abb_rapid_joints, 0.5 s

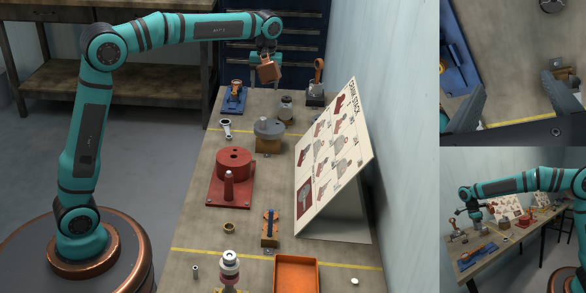R joints -19 13 84 0 83 124, 751 233 105, 0 0 -100, 97 -26 0, 72. Camera 423 -1263 853, 9 83 -55, 99 -11 -1
MoveAbsJ [-18.7,12.8,83.8,-0.2,83.4,123.8], vmax, fine, tool0;
g_MoveTo 71.6;

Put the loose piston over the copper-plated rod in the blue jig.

MoveAbsJ [-11.3,16.3,78.7,-0.5,84.6,116.5], vmax, fine, tool0;
